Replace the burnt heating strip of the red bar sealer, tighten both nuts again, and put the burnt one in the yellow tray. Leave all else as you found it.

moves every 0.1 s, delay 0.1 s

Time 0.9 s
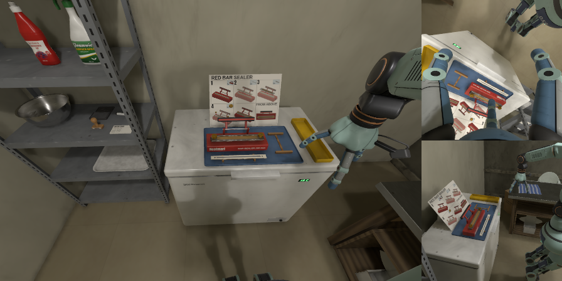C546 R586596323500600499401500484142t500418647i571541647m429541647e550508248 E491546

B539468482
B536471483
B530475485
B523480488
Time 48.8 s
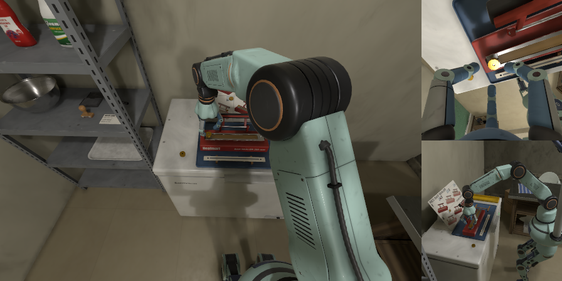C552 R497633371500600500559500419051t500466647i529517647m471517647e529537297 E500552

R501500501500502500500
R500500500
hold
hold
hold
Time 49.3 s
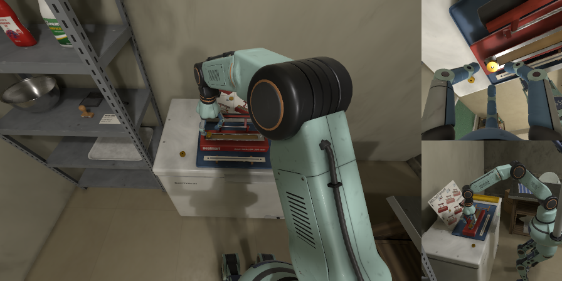C552 R497633371500600500557500418051t500466647i529517647m471517647e529537297 E500552

R500506499t500505500i496497500m505497500
R500512499
R500517499t500505500i496498500m505497500
R500519500t500505500i496498500m505497500
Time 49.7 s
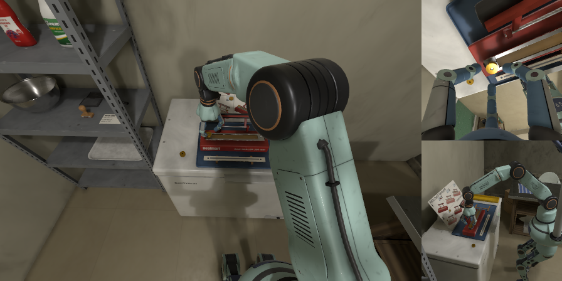C552 R497638371500600500557500418042t500471647i526515647m475514647e529538298 E500552

R501516500t500505500i496498500m505497500
R500511500t500505500i496498500m505497500
R500506499t500505500i496498500m505497500
Rt500505500i496498500m505497500
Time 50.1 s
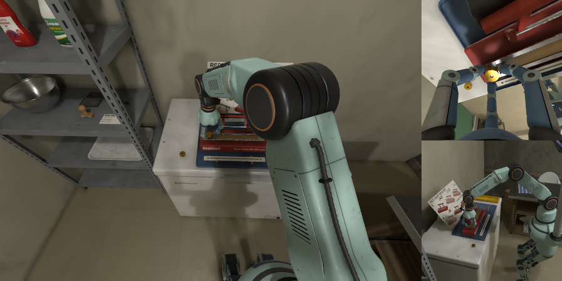C552 R497643370500600500557500418030t500477647i521512647m481511647e528540300 E500552

Rt500505500i496497500m505497500
Rt500505500i496497500m505497500
Rt500500499i496497500m501499499
Ri495498500
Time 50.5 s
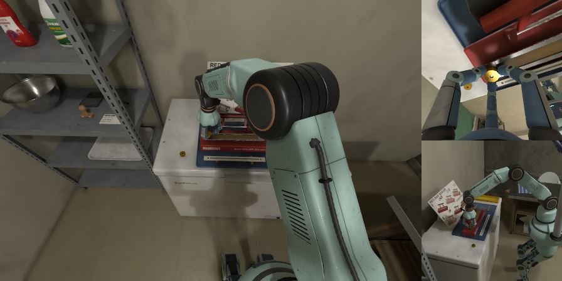C552 R497643370500600500557500418024t500480647i518510647m483510648e528540300 E500552

R500501501t500508497i492496497m510494495
R500501501500499500500t500515494i486492492m518489491
R500501500500490500500t500515494i486492491m519489490
R500501500500481500500m519489490
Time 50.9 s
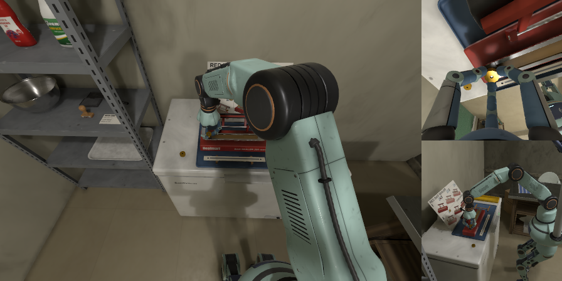C552 R497643371500600500562500422021t500482646i515509646m483509647e528540300 E500552

R500501500500475500500
R500501499500471500500t500515493i487489491m523490488
R500500499500468500500t500516492i486486490m526491486
R500500501501465500500t500518491i484483488m526492485
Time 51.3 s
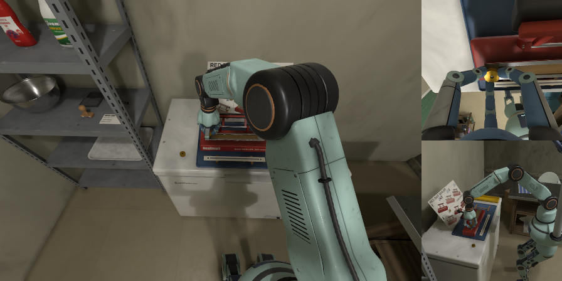C552 R497644370500600500589500454020t500482646i514513646m483504646e528540300 E500552

R501500501501462499500i484482488m526495487
R501500501500464499500i486479488m527498487
R501500501500478500500i488476489m528501488
R501499501500491500500i489475488m528503487
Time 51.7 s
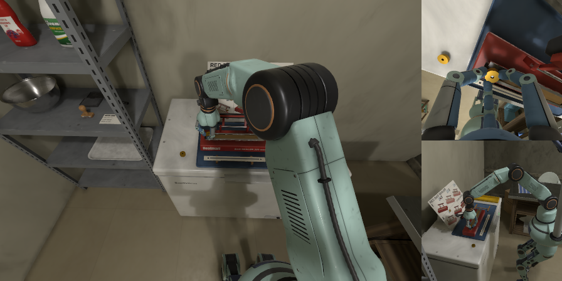C552 R497644370500600500600500499019t500483646i512515645m483501646e528540300 E500552

R501499502500498500500
Rt499517492i487476487m528501487
R501500503501498500500t499516493i484479488m524499489
R500500504501486500500t499514493i485482489m520499490
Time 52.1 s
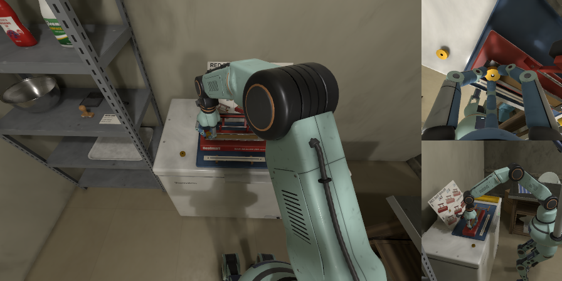C552 R497644370500600499600500502019t500482646i520508646m488508646e528540300 E500552

R500499505501473500500t499513494i484485490m517499492
R500499505501460500500t499512495i485487491m515499493
R500499505501452500500t500511495m515500493
R499499504500448500500i486488492m514500494
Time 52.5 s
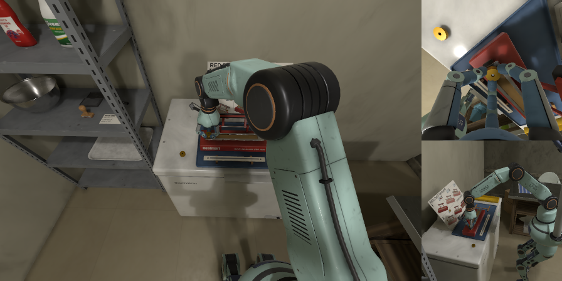C552 R497644370500600500584500555020t500482646i520508647m488508646e528540300 E500552

R498499504500447500500
R498499504501447500500t500510495i486489492m513500494
R498499503501448500500
R497499502501447500500t500510496m513500495
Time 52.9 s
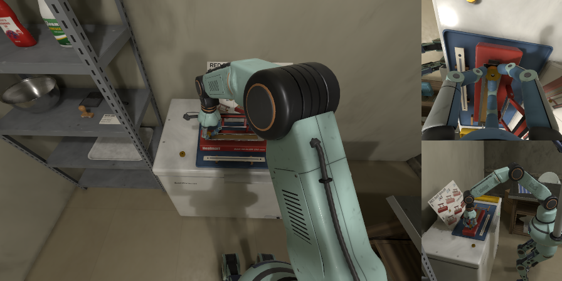C552 R498644370500600500519500598020t500482646i520508647m487509646e528540300 E500552

R497499502501447500500
R497499501500447500500i486489492
R497499500500446500500m512499495
R497499500500447500500
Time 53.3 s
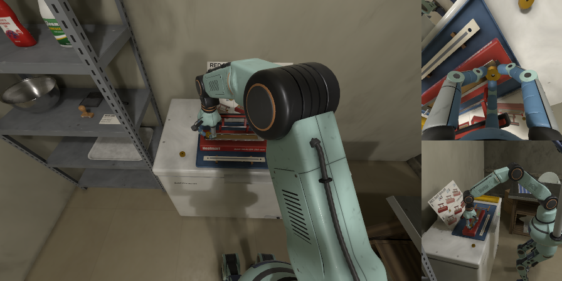C552 R498643371500600500443500582020t500483646i520509647m487509647e528540300 E500552

R497499499500447500500
R497499498500447500500
R498499498501447500500
R498499498501447500500i485490492
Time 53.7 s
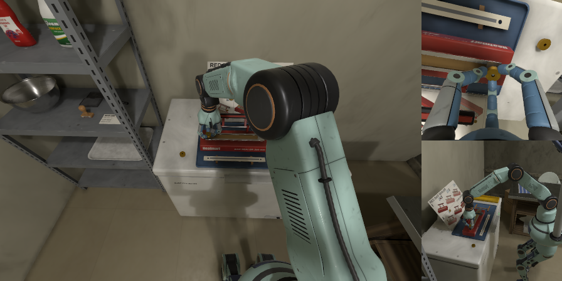C552 R497643371499600500401499516020t500483646i520509647m487509647e528540300 E500552

R499499497500447499500
R500499497500448499500
R500499497500447499500
R500499497500447499500
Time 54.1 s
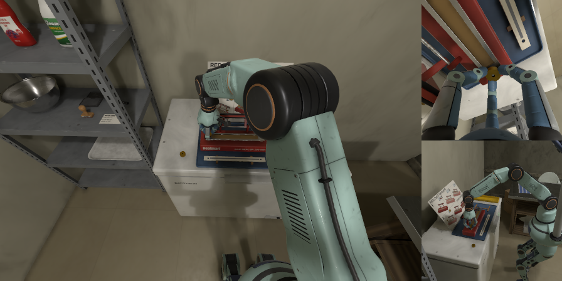C552 R497643371500600500419500441020t500483646i519510647m486509647e528540300 E500552

R501499497500447499500
R502499498500447500500
R502499498500449500500
R503499499500453499500t501509496m512499495
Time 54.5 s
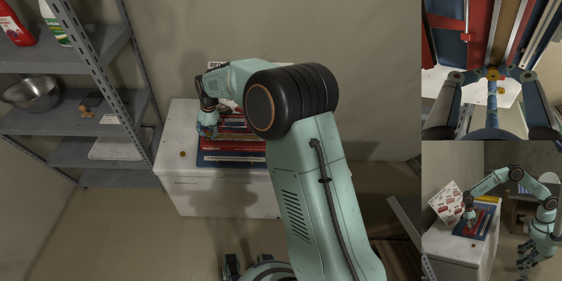C552 R497643371499600500486500401020t500483647i519510647m486509647e529540300 E500552

R503499499500460499500
R503499499500477500500
R503499500500492500500
hold
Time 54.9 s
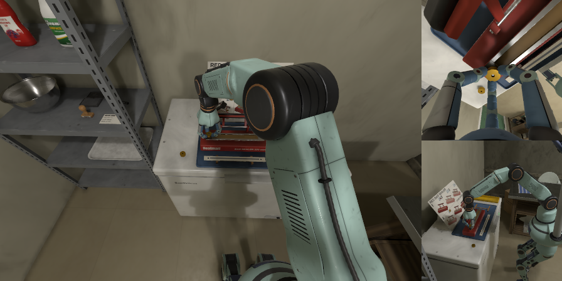C552 R497643370499600500524500403020t500483647i519510647m486509647e528540300 E500552

hold
R503499500500503500500t501506497i489492494m509499497
R503499500500507500500t500502499i496497498m503500499
R503499500500516499500t500499500i501501500m499501500
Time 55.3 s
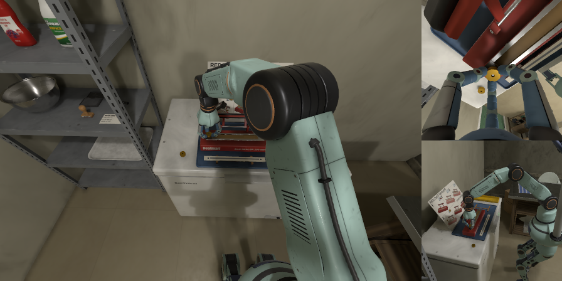C552 R497643370499600500520500402021t500482647i519510647m485509647e528540300 E500552

R503499500500526499500t500497500i503502500m497502500
R502500500500539500500t500496500i505503500m497502500
R501500500500550500500t500494499i504503500m494503499
R500500500500554500500t500496500i501501500m494503499
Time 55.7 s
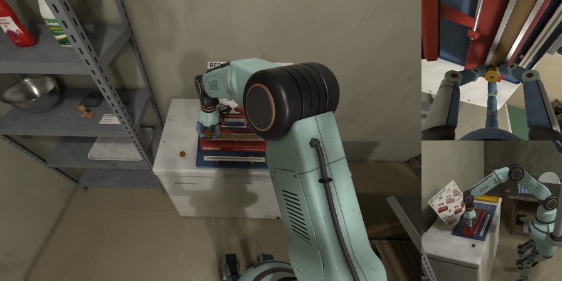C552 R497643371500600500465500406031t500477647i523512647m481512647e528540300 E500552

R500500500500554500500i499500500m495502499
R500500500500555501500m499500500
R500500500500554501500
R500499500500554500500
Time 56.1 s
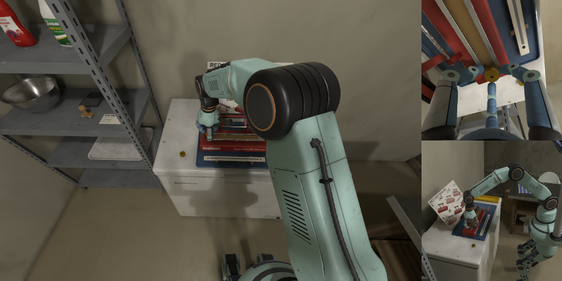C552 R497643371500600500408500462035t500475647i522512647m477513647e528540300 E500552

R500500500499555500500
R500500501499555501500
R500500501500554501500
R500500500500554500500
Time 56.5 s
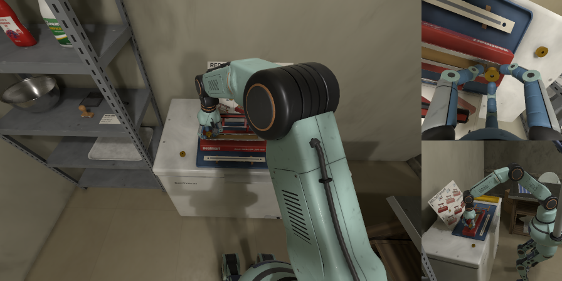C552 R497643371500600500409500542034t500475647i522512647m478513647e528540300 E500552

R500500499500555500500
R500500500500554501500
R500500500500555501500
R500500500499555500500
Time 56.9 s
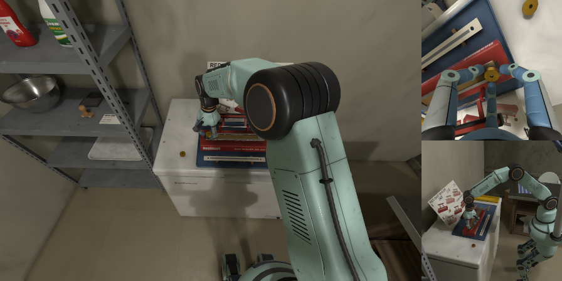C552 R497643371500600500470500595034t500475647i522512647m478513647e528540300 E500552

R500500500499554500500
R500500500500554501500
R500500500500554501500
R500500500500554500500
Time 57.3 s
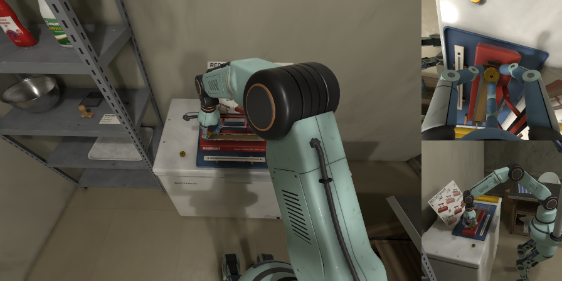C552 R497643371500600500549500587034t500475647i522512647m478513647e528540300 E500552

R500500500500554500500
R500500500500555501500
R500500500500554501500
R500500500500554500500
